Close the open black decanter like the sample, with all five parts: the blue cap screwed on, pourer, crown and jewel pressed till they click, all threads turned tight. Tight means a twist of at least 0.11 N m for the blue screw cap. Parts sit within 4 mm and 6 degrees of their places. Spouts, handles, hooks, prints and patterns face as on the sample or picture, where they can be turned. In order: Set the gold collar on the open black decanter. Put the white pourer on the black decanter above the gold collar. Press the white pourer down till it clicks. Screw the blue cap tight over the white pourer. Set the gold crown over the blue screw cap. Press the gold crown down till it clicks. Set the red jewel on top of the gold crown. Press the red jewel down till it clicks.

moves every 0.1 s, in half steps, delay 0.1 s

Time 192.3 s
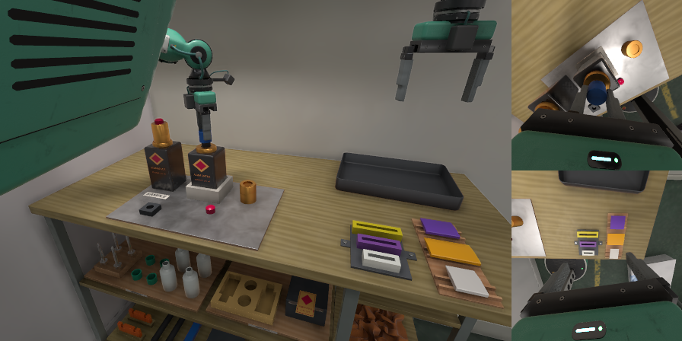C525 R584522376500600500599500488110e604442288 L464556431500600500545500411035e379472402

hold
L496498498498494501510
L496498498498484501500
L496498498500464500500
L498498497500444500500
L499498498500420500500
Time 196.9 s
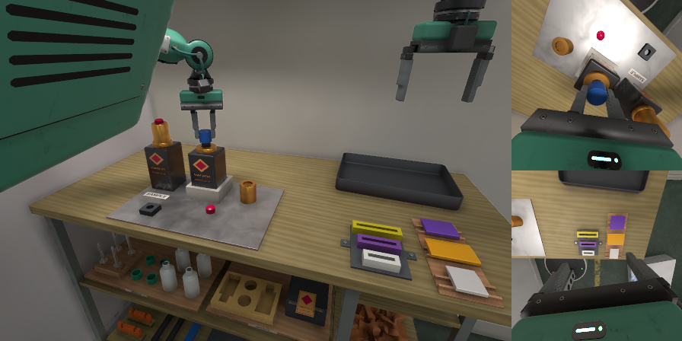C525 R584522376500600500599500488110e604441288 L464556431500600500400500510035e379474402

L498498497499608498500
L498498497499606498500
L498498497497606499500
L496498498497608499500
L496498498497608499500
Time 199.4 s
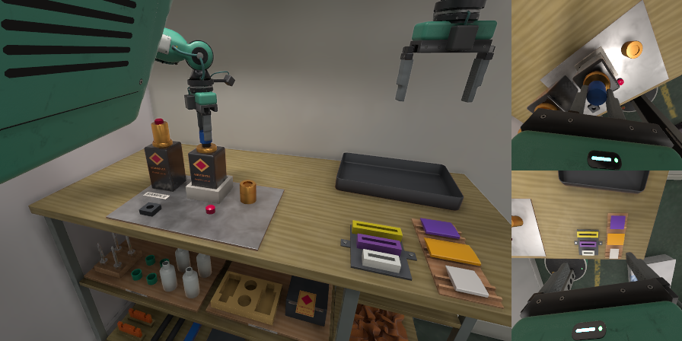C525 R584522376500600500599500488110e604441288 L464557431500600500546500411035e380473402

L496498498501486502500
L499498498500466500500
L499498498500442500500
L498498497500418500500
L498498497501400502500
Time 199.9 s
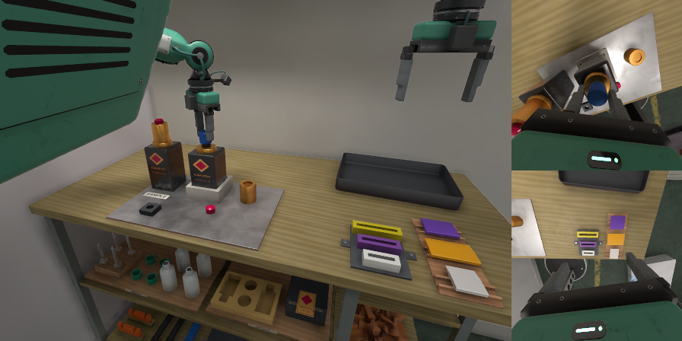C525 R584522376500600500599500488110e604441288 L464557432500600500572500431045e380473402

L498498497501390502500
L499498498500388500500
L497498499502388499500
L496498498503388501500
L498498497501388502500e504500500
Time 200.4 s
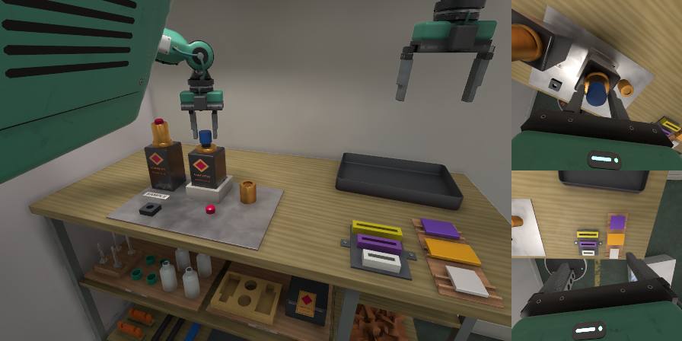C525 R584522376500600500599500488110e604441288 L464557431500600500597500523045e380474402

L499498498500388500500
L499498498500390500500
L498498497500390500500
L496498498501388502500e502498499
L497498499503388501500
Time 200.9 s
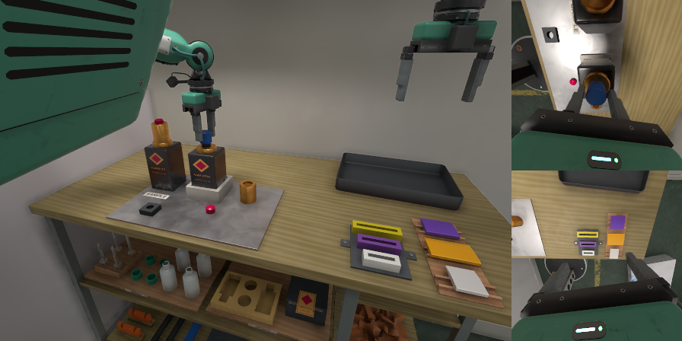C525 R584522376500600500599500488110e604441288 L464557431500600499532501595045e380474402

L499498498503388501500
L498498497500388500500
L496498498500388500500
L497498499500388500500
L499498498501390502500e504502500
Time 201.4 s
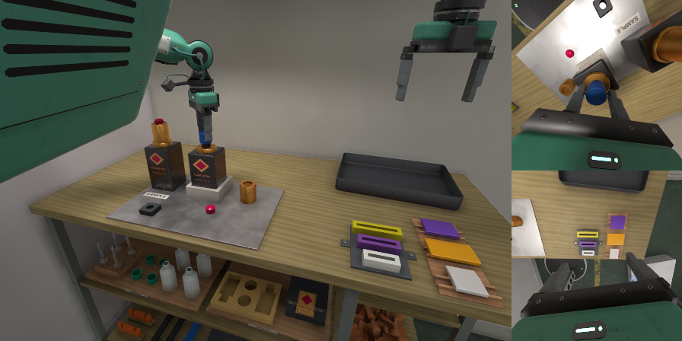C525 R584522376500600500599500488110e604441288 L464557431500600500435500576045e379475402

L499498498501390502500
L498498497501390502500
L496498498500388500500
L496498498500388500500e506498501
L497498499501388502500
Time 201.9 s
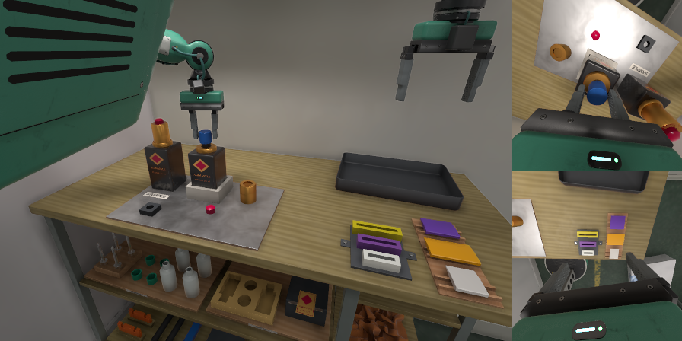C525 R584522376500600500599500488110e604441288 L464557431500600500401500485045e379475402

L499498498501388502500
L498498497501388502500
L498498497501388502500
L497498499500392500500
L497498499500408500500
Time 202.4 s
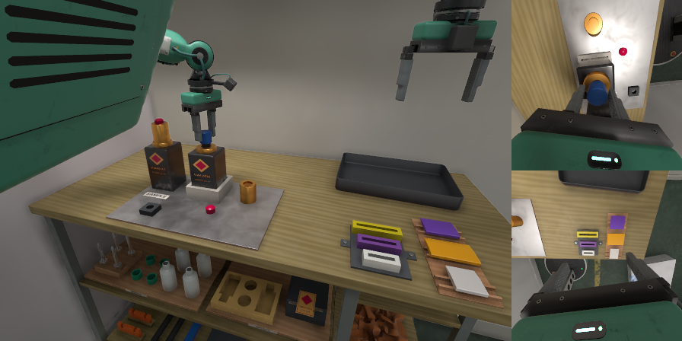C525 R584522376500600500599500488110e604441288 L464557431500600500461500408045e379475402

L496498498501432502500
L498498497501462502500
hold
hold
hold
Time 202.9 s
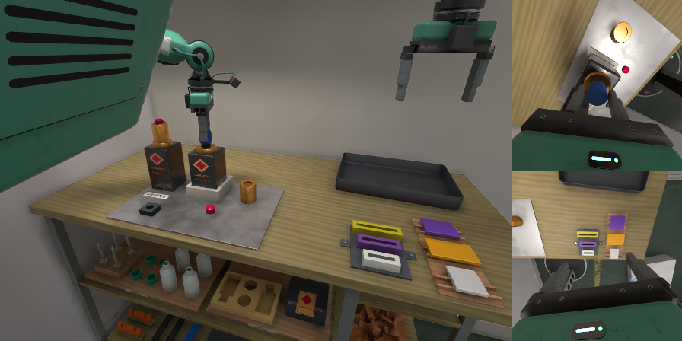C525 R584522376500600500599500488110e604441288 L464557431499600500502500400045e379475402

L497498499501510497485
L497498499501522497500
L496498498500544500500
L496498498500566500500
L496498498500586500500
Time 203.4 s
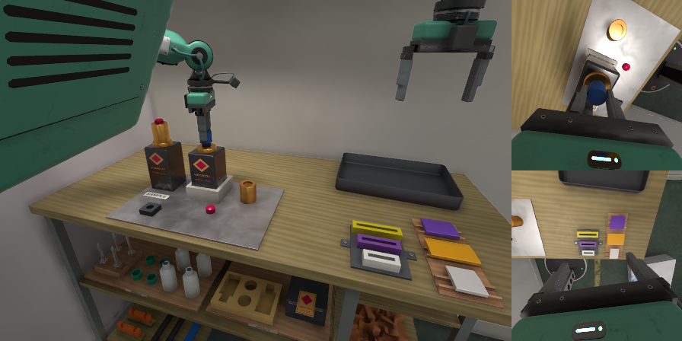C525 R584522376500600500599500488110e604441288 L464557431500600500478500402035e379475402

L497498499500600500500
L497498499498608501500
L497498499498606501500
L496498498500582500500
L496498498500554500500
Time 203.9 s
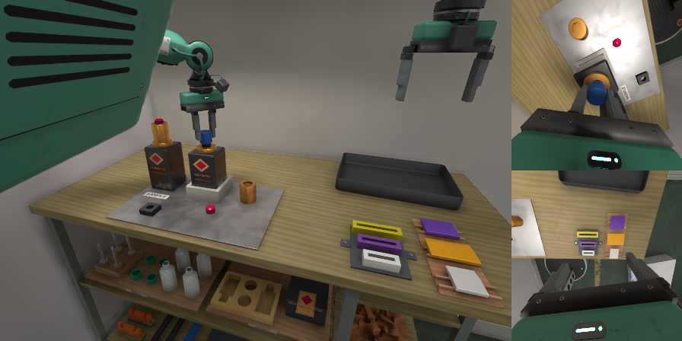C525 R584522376500600500599500488110e604441288 L464557431500600500410500457035e379475402

L496498498500538500500e507496500
L497498499498536501500
L497498499498536501500
L498498497500540500500
L498498497500566500500
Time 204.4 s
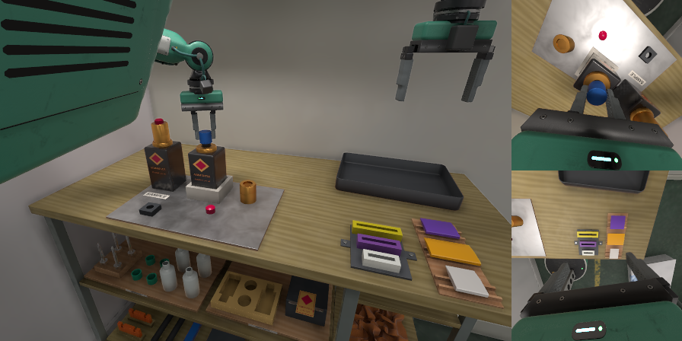C525 R584522376500600500599500488110e604441288 L464557431500600500400500492035e379474402

L497498499498594501500
L497498499498608501500
L496498498500610500500
L496498498500610500500
L497498499500610500500
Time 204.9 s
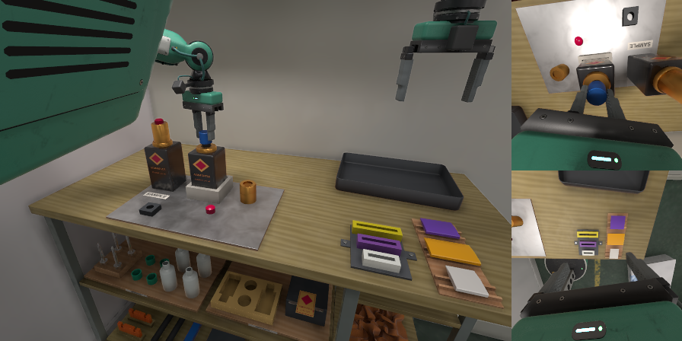C525 R584522376500600500599500488110e604441288 L464557431500600501430500572035e379474402

L497498499498610501500
L497498499500610500500
L496498498499610498500
L496498498499610498500e508496502
L497498499498610501500
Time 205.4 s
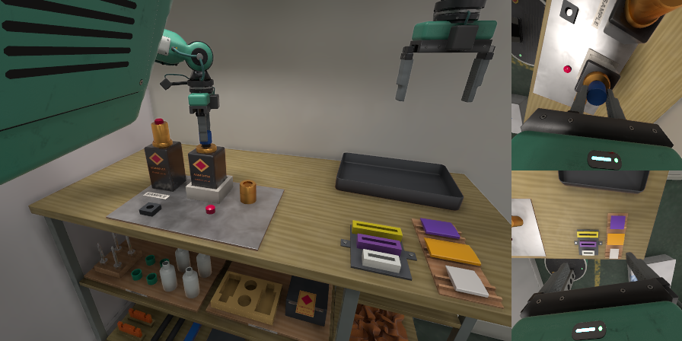C525 R584522376500600500599500488110e604441288 L464557431500600500523500597035e379474402

L497498499498610501500
L496498498499610498500
L496500498499612498500
L496500498500612500500
L496500498498610501500
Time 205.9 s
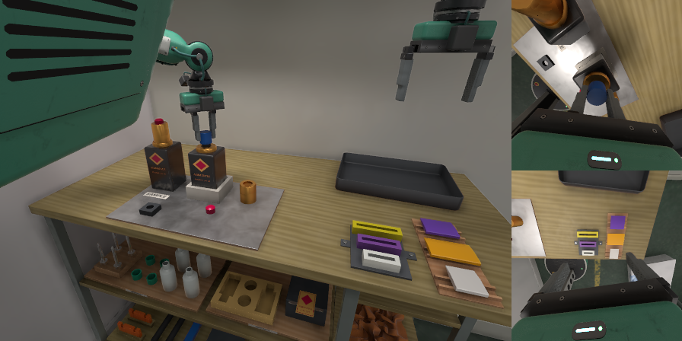C525 R584522376500600500599500488110e604441288 L464557431500600500595500532035e380474402

L496498498498610501500
L497498499498610501500
L497498499500610500500
L496498498500608500500
L496500498500590500500
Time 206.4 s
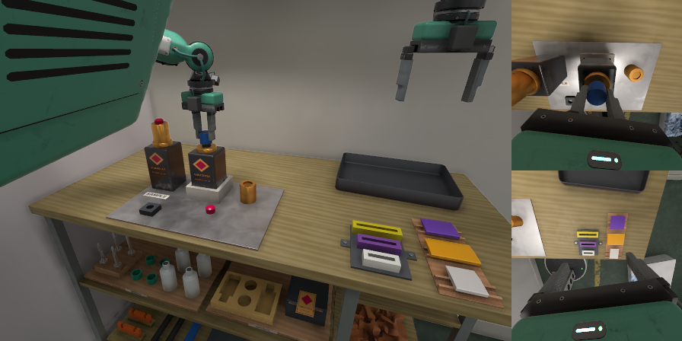C525 R584522376500600500599500488110e604441288 L464557431500600500578500437035e380474402

L497498499500482500500
hold
L498498497
hold
hold
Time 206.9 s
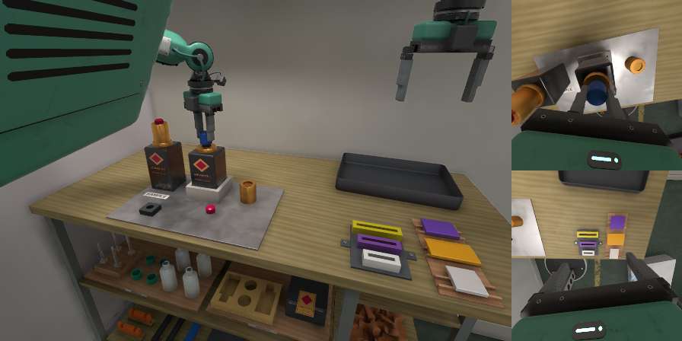C525 R584522376500600500599500488110e604441288 L464557431500600500576500436035e380474402

L498498497500518500500
L498498497500538500500
L498498497500546500500
L496498498499544498500
L496498498499536498500
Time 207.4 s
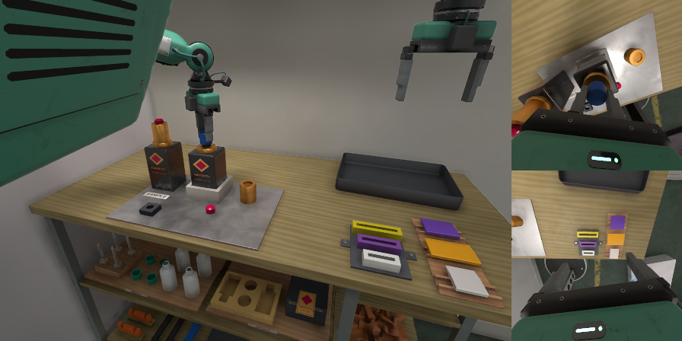C525 R584522376500600500599500488110e604441288 L464557431500600500555500417036e380474402

L497498499500528500500
L497498499502516499500
hold
L496498498
hold
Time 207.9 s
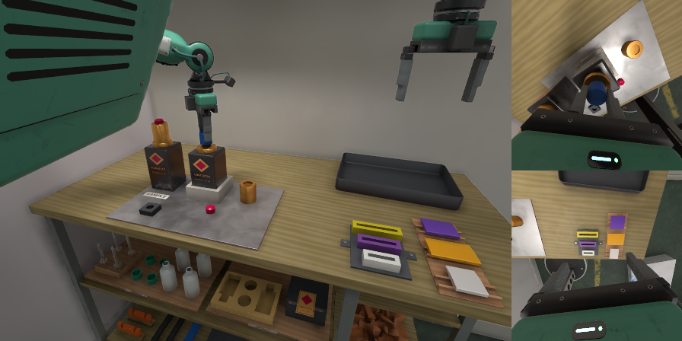C525 R584522376500600500599500488110e604441288 L464557431500600500545500411035e380474402

L496498498500504500528
hold
hold
hold
L499496498
L499484498500498500500
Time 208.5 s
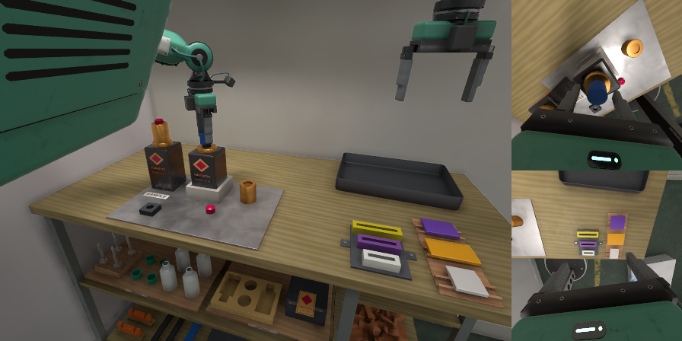C525 R584522376500600500599500488110e604441288 L464557431500600500543500410063e379474402

L502468496500496500500
L513454491499494498500
L533450484499494498500
L559468474500492500500
L580494466501492502500
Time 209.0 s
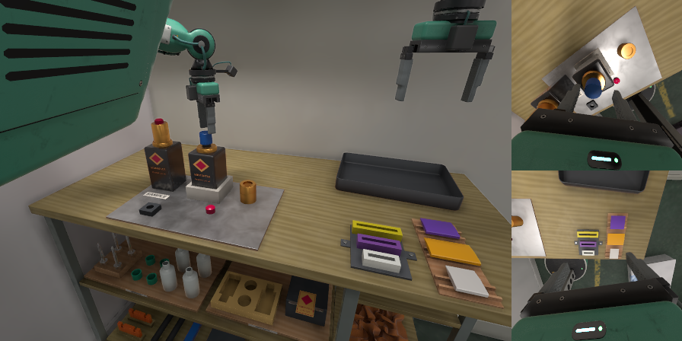C525 R584522376500600500599500488110e604441288 L469548429501600500547500412063e384470402

L584524461500492500500
L579546464500492500500
L560568471500492500500
L545584478502492499500
L526594486502492499500
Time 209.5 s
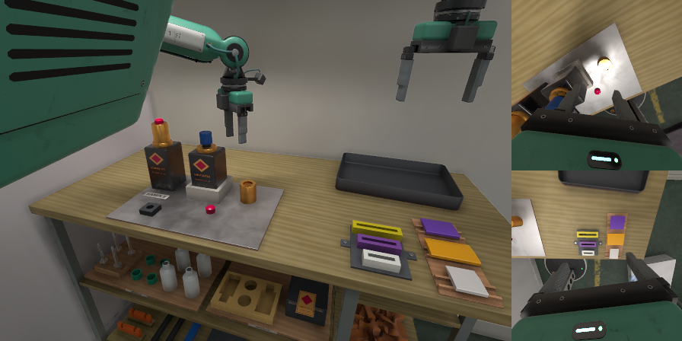C525 R584522376500600500599500488110e604441288 L489560421500600500554500416063e403479399

L517594489502492499500
L509584492502492499500
L504568495502492499500
L501550497500492500500
L497532499500494500500
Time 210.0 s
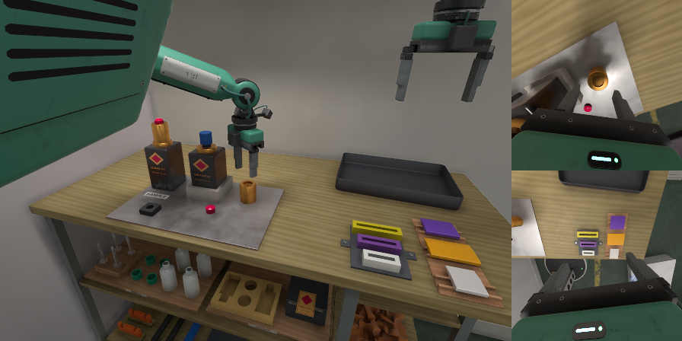C525 R584522376500600500599500488110e604441288 L493582419500600500560500420063e410492394

L498514497501496497500
hold
hold
L497498499
L497502499
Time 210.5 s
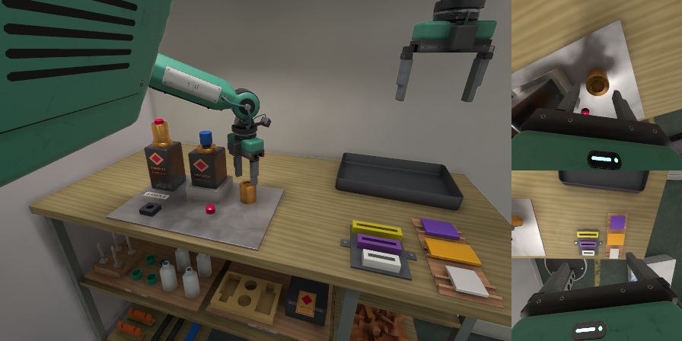C525 R584522376500600500599500488110e604441288 L493585419501600500562500422063e410493394

L500516500
L504532500501500502500
L503538498
L501534497500500500500
L499526498
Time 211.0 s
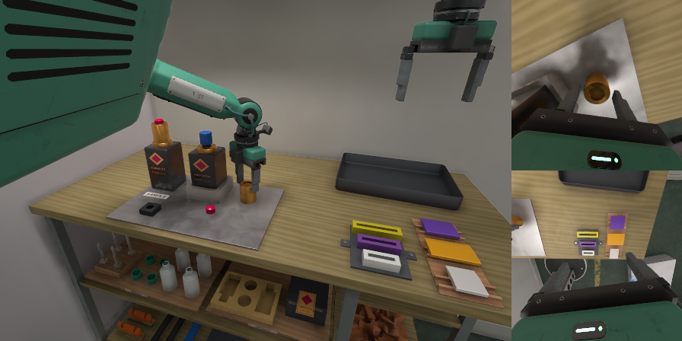C525 R584522376500600500599500488110e604441288 L494593419500600500562500422063e414498390

L497518499
L496510498
hold
hold
hold
hold
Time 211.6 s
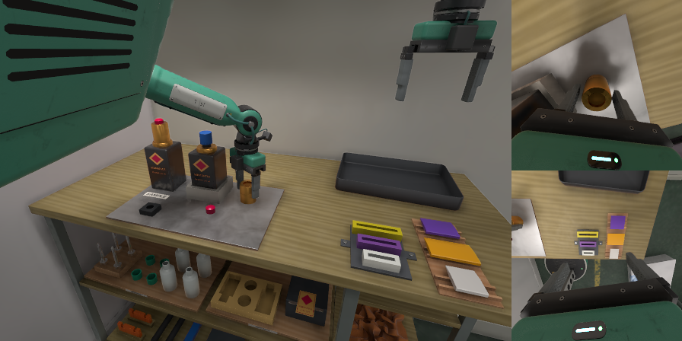C525 R584522376500600500599500488110e604441288 L494596419500600500562500422063e415500389

L497498499500500500460
L497498499500500500460
L498498497500500500460
L498498497500500500490
L498494497500500500490
L497480499500500500490
L497462499
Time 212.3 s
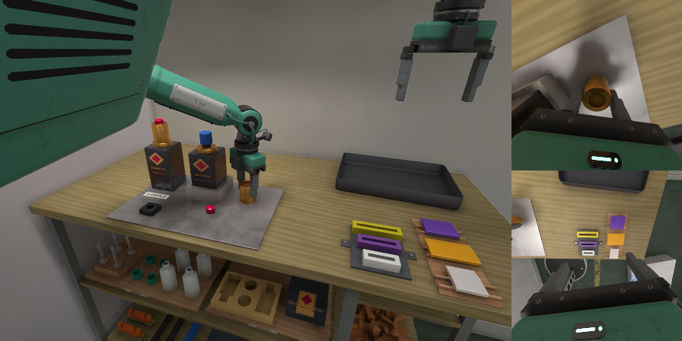C525 R584522376500600500599500488110e604441288 L494595419500600500562500422048e415499390

L496436500
L494414499
L489396502
L483390504
L477388508
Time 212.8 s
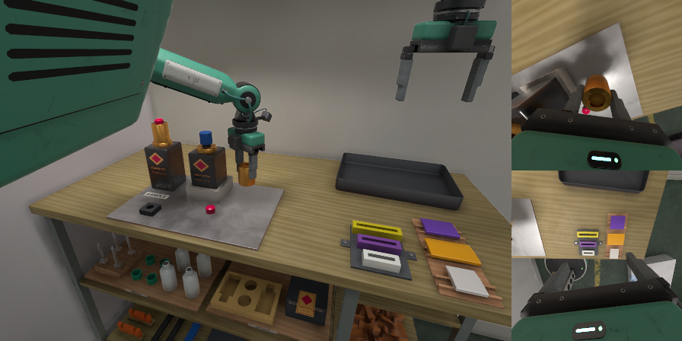C525 R584522376500600500599500488110e604441288 L493575420500600500562500422048e407486397

L470390509e464432521
L459396514e460434519
L447404517
L431416522
L420432527
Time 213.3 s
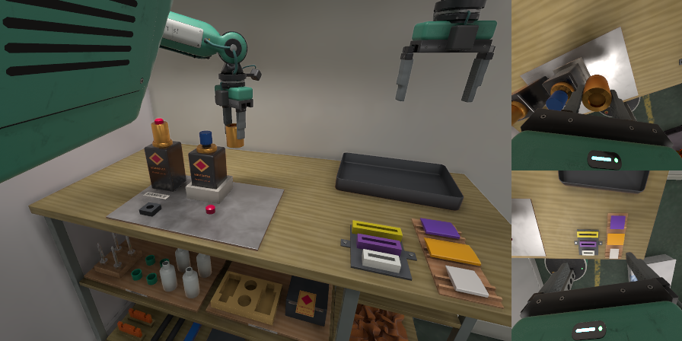C525 R584522376500600500599500488110e604440288 L483548424500600500562500422048e392469402

L422454526
L429472526
L445488518
L463496512
L480498506
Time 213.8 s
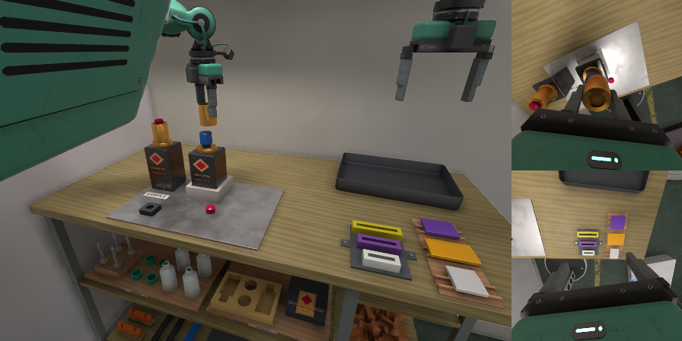C525 R584522376500600500599500488110e604440288 L465539431500600500562500422048e378464402

hold
hold
L498512497
L498526497
L498526497
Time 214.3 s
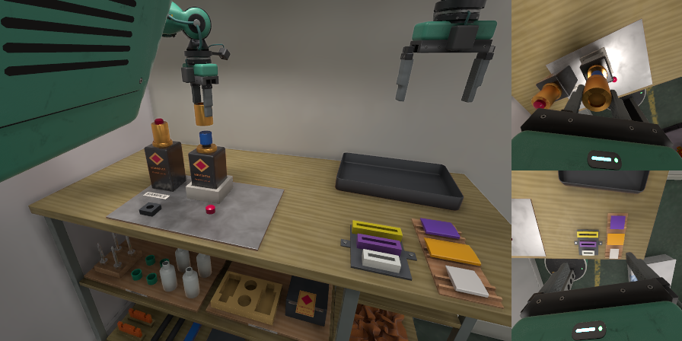C525 R584522376500600500599500488110e604440288 L464541431500600500562500422048e377466402

L498518497
L499514498
L499514498
hold
L496500498
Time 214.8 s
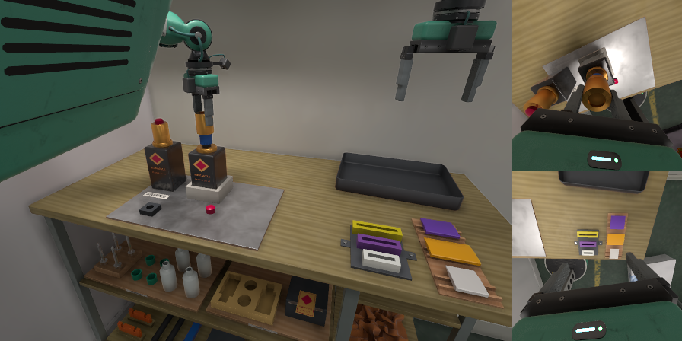C525 R584522376500600500599500488110e604440288 L464546431500600500562500422048e378468402

L496498498
hold
L498500497
L498512497
L498526497
L497532499
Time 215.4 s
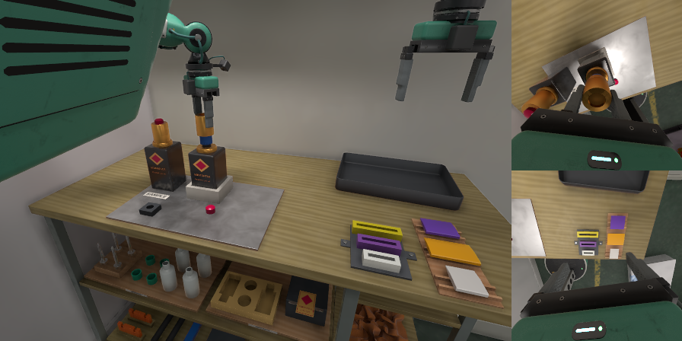C525 R584522376500600500599500488110e604440288 L464548431500600500562500422048e378470402

L497530499
L496524498
L498518497
L498508497
hold
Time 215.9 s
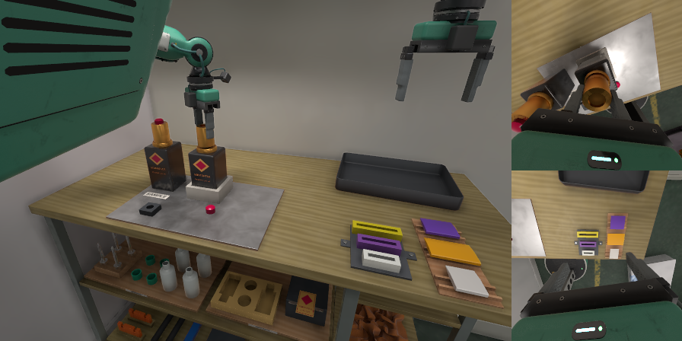C525 R584522376500600500599500488110e604440288 L464556431500600500562500422048e379473402

L497498499
hold
L497498499500500500510
L498498497500500500508
hold
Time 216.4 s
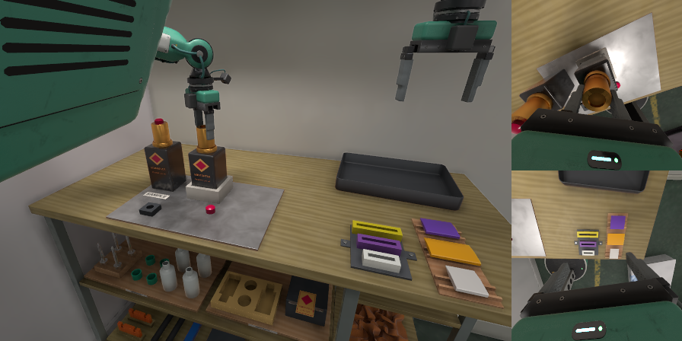C525 R584522376500600500599500488110e604440288 L464556431500600500562500422059e379474402

hold
L497494499
L497480499
L497464499
L498454497
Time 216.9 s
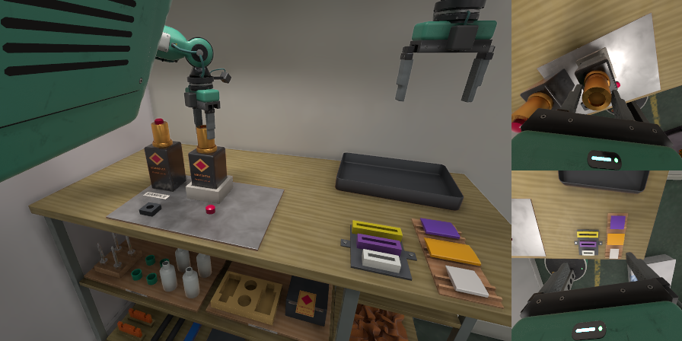C525 R584522376500600500599500488110e604440288 L464553431500600500562500422056e379471402

L498458497
L497472499
hold
hold
hold
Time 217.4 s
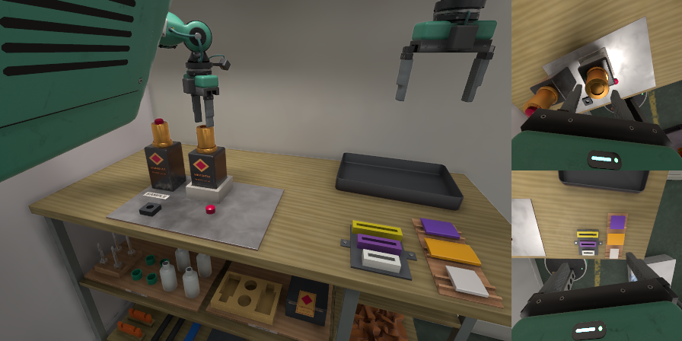C525 R584522376500600500599500488110e604440288 L464546431500600500562500422056e378469402

L498498497500500500466
hold
hold
hold
hold
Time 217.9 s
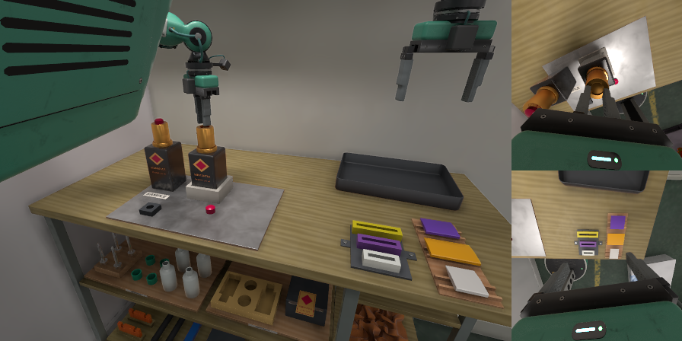C525 R584522376500600500599500488110e604440288 L464546431500600500562500422022e378469402

L499504498
L499510498
L498518497
L496522498
L495528496
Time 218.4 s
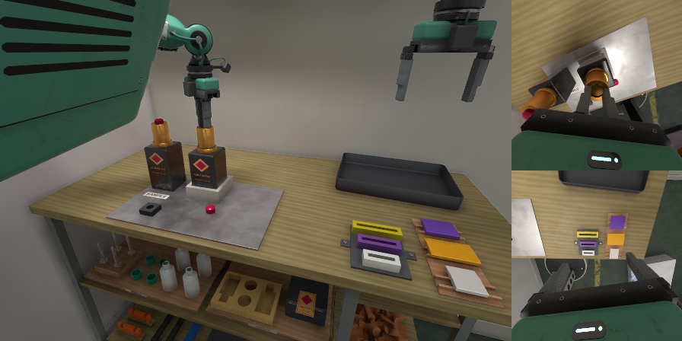C525 R584522376500600500599500488110e604440288 L464548431500600500562500422022e378470402

L496538498
L496542498
L496546498
L496546498
L496544498
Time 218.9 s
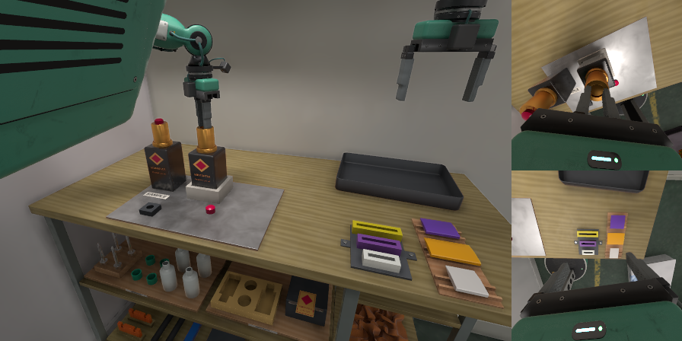C525 R584521375500600500599500488110e604440289 L464548431500600501562501422022e379470402

L496532498
L496514498
L496496498
L496480498
L496478498
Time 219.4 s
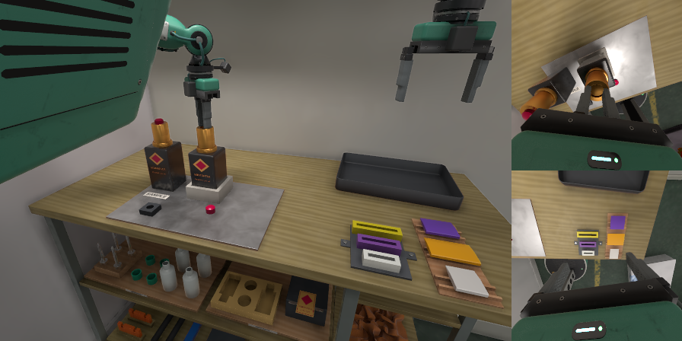C525 R584522377500600500599500488110e604440289 L464547432499600500562500422022e378469402

L496484493
Le506494501
hold
hold
hold
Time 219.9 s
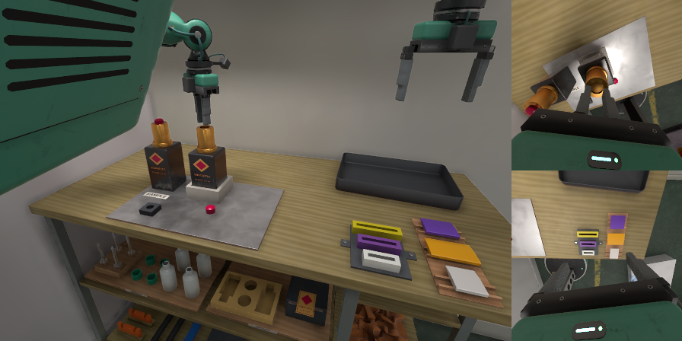C525 R584521376500600500599500488110e604442288 L464545431500600500562500422022e378467402

hold
L499494484502500499518
L501488468502498499500
L505486445500496500500
L508494426500494500500
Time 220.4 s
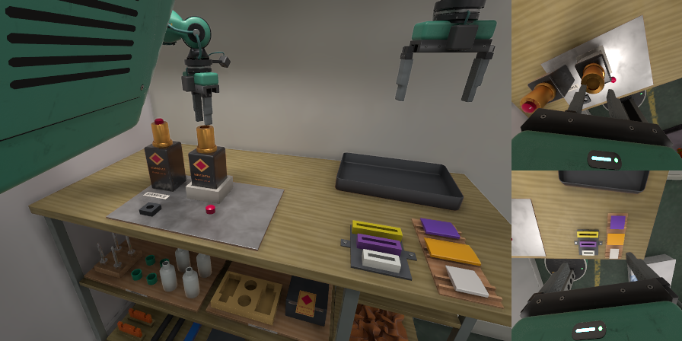C525 R584522376500600500599500488110e604442288 L465544425500600500563500423040e377466402

L511522420500494500500
L508552424500494500500
L505578437497494499500
L504592455499494498500
L502602470500492500500
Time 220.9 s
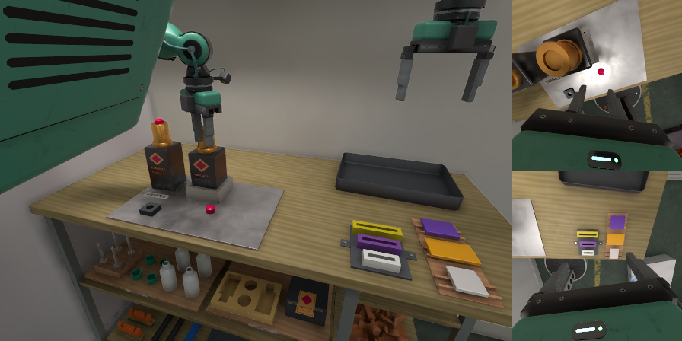C525 R584522376500600500599500488110e604441288 L467559408500600500568500426040e379474402

L500602478500492500500
L499602484500494500500
L500600488502494499500
L497586492502494499500
L498570494500494500500
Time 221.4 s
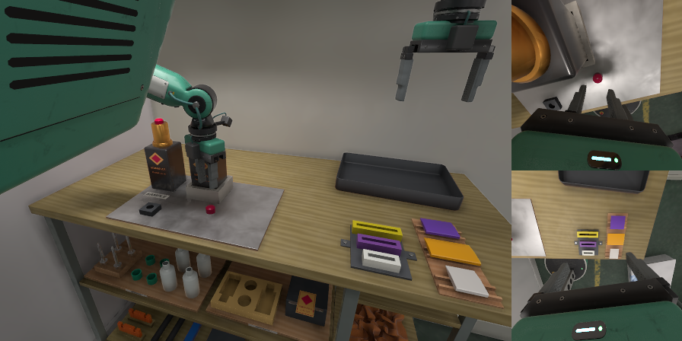C525 R584522376500600500599500488110e604441288 L468585404500600500572500431040e384490399

L498550497500494500500
L498534497500494500500
L499516498
hold
L497498499
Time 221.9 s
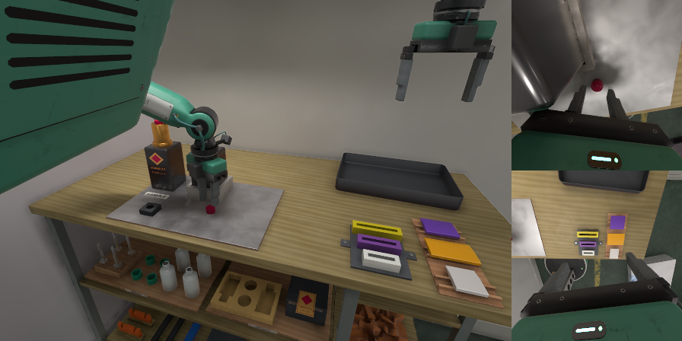C525 R584522376500600500599500488110e604441288 L468594404500600500575500434040e386495397

hold
L497500499
L498510497
L500520496
L500524496
L499520498
L497516499
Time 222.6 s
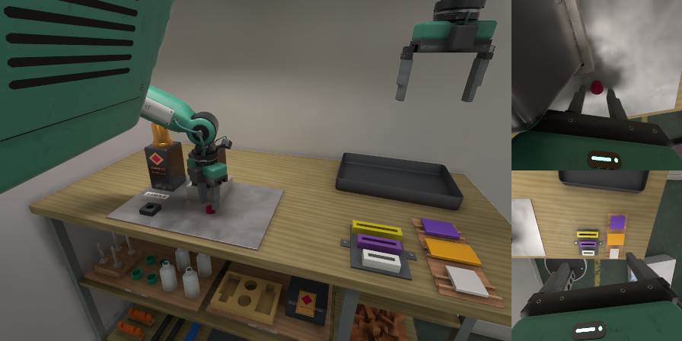C525 R584522376500600500599500488110e604441288 L468598404499600500575500433040e387498396

L499512498
hold
hold
L497498499502500499500
hold
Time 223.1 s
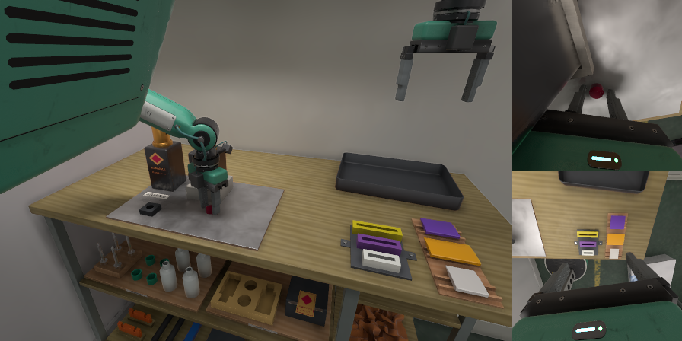C525 R584522376500600500599500488110e604441288 L468600404500600500575500433040e387499396

hold
L497498499500500500460
hold
hold
hold
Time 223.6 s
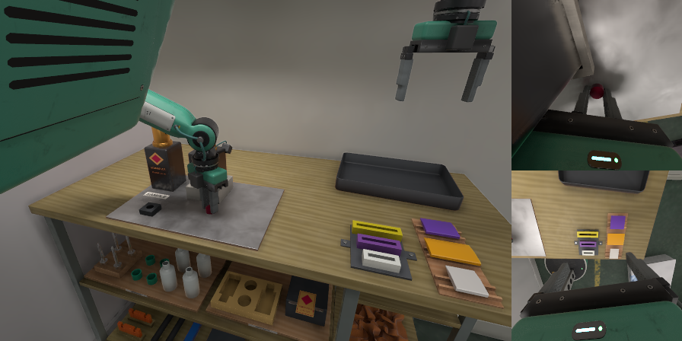C525 R584522376500600500599500488110e604441288 L468600404500600500575500433026e387499396

L498496497
L498482497
L497462499
L498436501
L498414501
